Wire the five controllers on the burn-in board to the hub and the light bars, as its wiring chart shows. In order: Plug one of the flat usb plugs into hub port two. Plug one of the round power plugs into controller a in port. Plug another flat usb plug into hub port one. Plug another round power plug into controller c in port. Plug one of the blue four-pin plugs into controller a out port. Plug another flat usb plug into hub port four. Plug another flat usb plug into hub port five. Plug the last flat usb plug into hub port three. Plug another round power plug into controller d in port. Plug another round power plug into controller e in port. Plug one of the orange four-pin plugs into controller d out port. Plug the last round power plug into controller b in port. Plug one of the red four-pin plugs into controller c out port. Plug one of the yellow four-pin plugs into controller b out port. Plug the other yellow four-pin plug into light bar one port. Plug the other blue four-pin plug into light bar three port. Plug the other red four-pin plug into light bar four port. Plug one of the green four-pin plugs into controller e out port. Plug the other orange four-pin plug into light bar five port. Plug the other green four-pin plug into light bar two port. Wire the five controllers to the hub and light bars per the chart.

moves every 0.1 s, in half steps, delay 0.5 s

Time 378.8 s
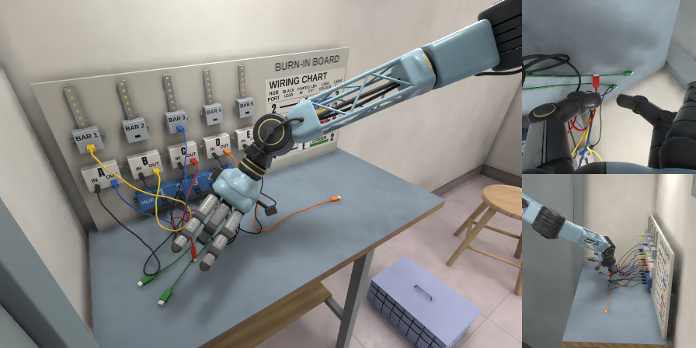C530 R465605362440572467500458409023t500476658i530625657m500522660r470622659e611505377

Re496490504
Re490478508
Re488472510
Re484470510
R498502500e488480506
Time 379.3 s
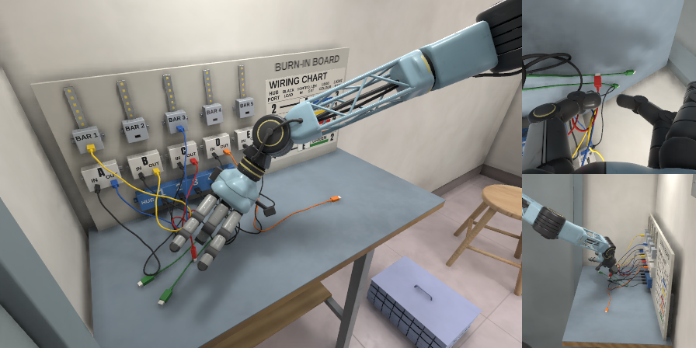C530 R464605363439572468499458409023t500476658i530625657m500522660r470622659e611505377

R494504506500496502500e490502500
R490510510496494504500e494528492
R486512516494492506500e496546486
R484516516494490506500
R486520508496492504500
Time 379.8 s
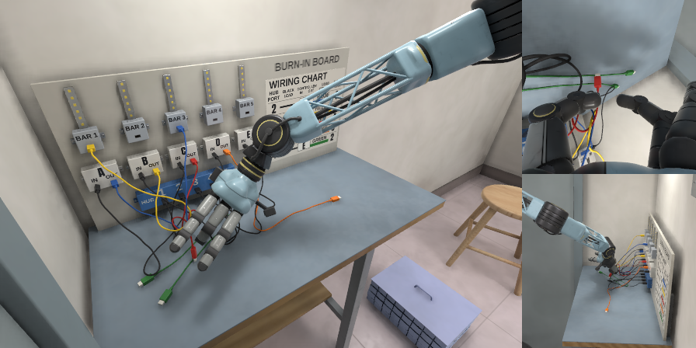C530 R464605363439573468499458409023t500476658i530625657m500522660r470622659e608500379

R488522502498496504500e484522492
R490520496e484506498
R492520494e484500500
R492520492e480496502
R492518494e482496502
